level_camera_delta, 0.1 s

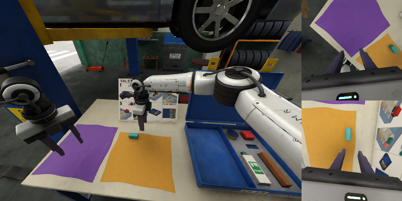R -42 446 376, 0 100 0, 21 0 98, 46. L -324 390 220, 0 100 0, 65 0 76, 56. Base. Camera 558, 0 59 80, 100 0 0

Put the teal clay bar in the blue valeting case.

R500500500500500500500 L500500500500500500500 B500500545
